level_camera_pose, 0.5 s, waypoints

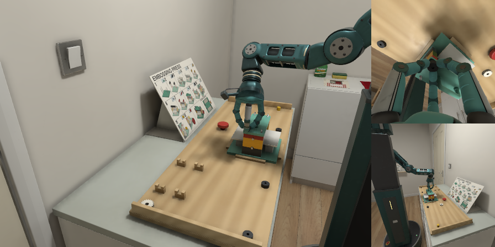R 209 391 830, 0 100 0, 26 0 97, 18, tips 0 -17 152, 14 8 152, -16 9 152. Base. Camera 528, 0 42 91, 100 1 0
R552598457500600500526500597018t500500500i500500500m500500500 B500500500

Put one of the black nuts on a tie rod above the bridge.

R552598458500600501589499546003t500510495i489491493m511491494
